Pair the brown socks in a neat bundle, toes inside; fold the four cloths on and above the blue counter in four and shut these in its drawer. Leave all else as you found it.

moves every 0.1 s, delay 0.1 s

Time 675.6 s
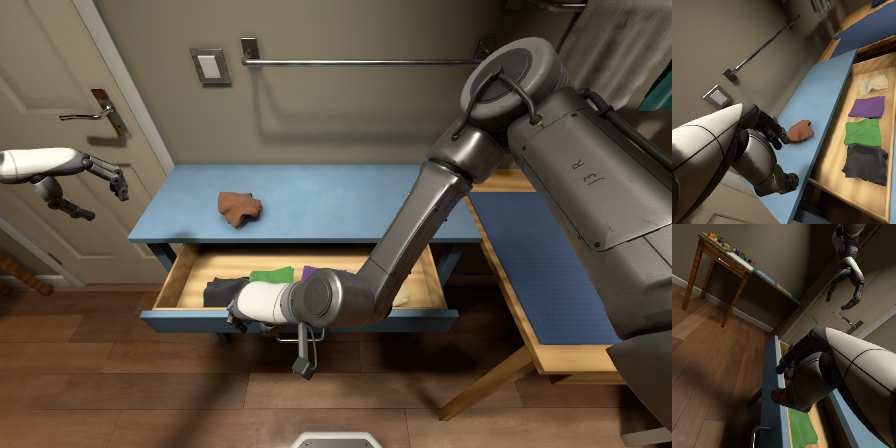C547 R464629304477597508407476529022t515532634i525570635m506570635r489570631e558537337 L391592348511598514438517424047t513481634i525418635m507418635r489417631e353520243 E500547

hold
hold
hold
hold
hold
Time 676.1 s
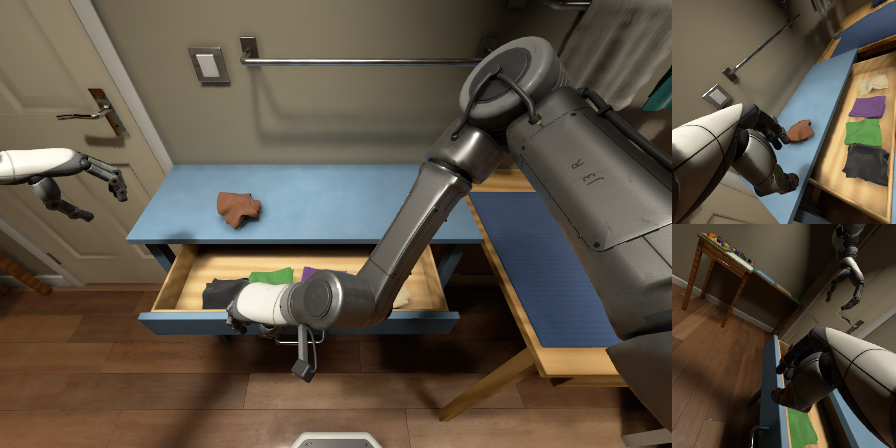C547 R464629303477597507407476529022t515532634i525570635m506570635r489570631e558537335 L391592347511599513438517424047t513481634i525418635m507418635r489417631e353520241 E500547

hold
R505500499500502501500t500502500i500499500r500499500
R510501497501504502500i500498500m500498500r500498500
R514502497502506502500t500504499m500499500r500498500
R516504497502508503500t501508498i500496499m500498499r500497500
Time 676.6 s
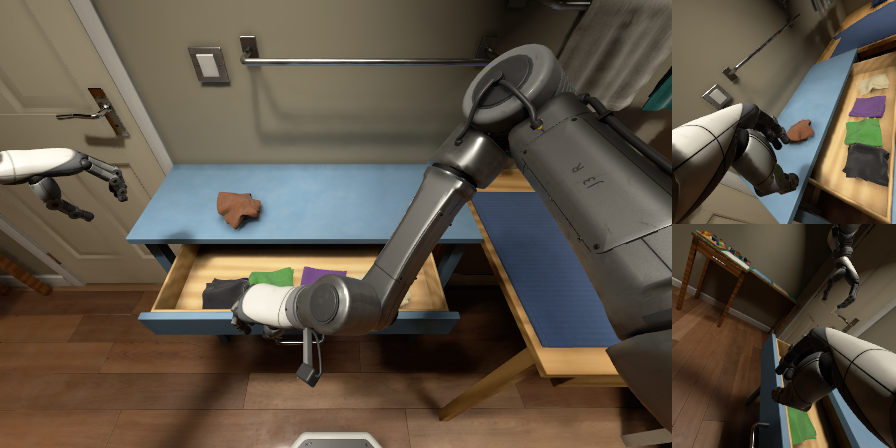C547 R467630302476597509409474532019t516534634i525568636m506569635r489569631e560538335 L391592347511599513438517424047t513481634i525418635m507418635r489417631e353520241 E500547

R518505498502510504500t500501500i500498500m500498500e511519502
R521506498502511504500t500503499i500497499r500497500e510521501
R522506498502511503500t499497501i500500501m500500501r500499500
R523507497503511503500t500500501i500498500m500497500r500498500
R523508497503512504500t500503499i500498499m500498499
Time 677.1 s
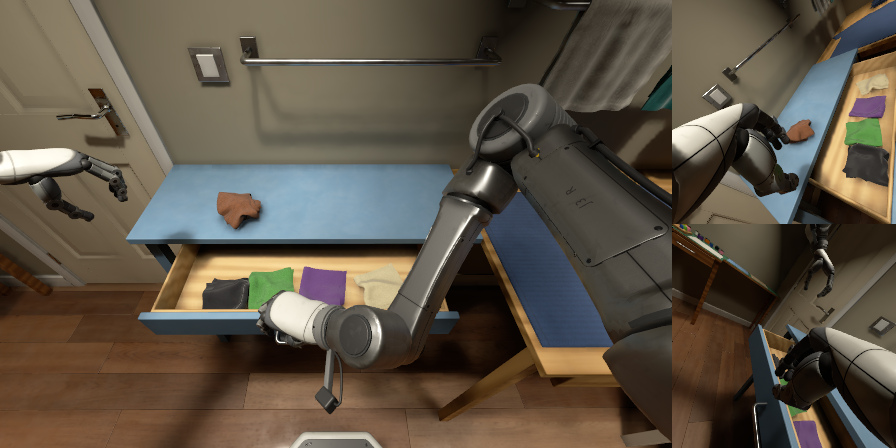C547 R477633302472594517418467548013t516537634i525565635m506567636r489566631e566549335 L391592347511599513438517424047t513481634i525418635m507418635r489417631e353520241 E500547

R523509497503512504500t501513496i499493497m500495498r500498500e520540494
R522509497503512504500t500501500i500499500m500498500e525546490
R521509498503512504500t500502499i500499500m500499500r500498500e528549486
R520510498503511503500t499493502i501504502m500501501e528548482
R519510498503511503500t500498502i500500501m500498501r500498500e527545480
